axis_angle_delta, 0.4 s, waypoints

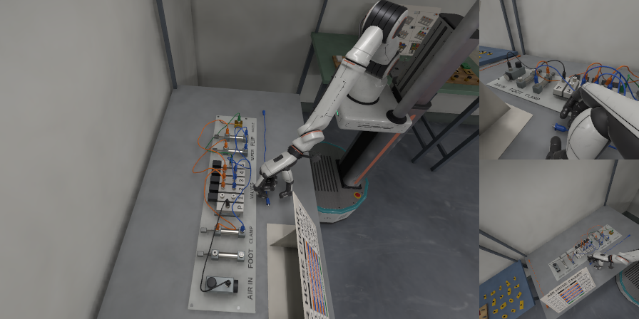R 500 545 33, -6 54 -84, 99 12 0, 26, tips 24 33 154, 24 99 156, 9 62 105, -14 57 94, -30 55 84. Base. Camera 667 1008 903, -2 -60 -80, -100 -4 6

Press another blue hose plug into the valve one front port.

position: 1.8 0.1 -1.9; rotation: -0.49 -0.73 0.47 0.8; gripper: 1.7; thumb: 0.0 0.7 0.0; index: 0.0 -0.5 0.0; middle: 0.0 0.0 0.0; ring: 0.0 0.0 0.0; little: 0.0 0.0 0.0
base: 0.0 0.0 0.0
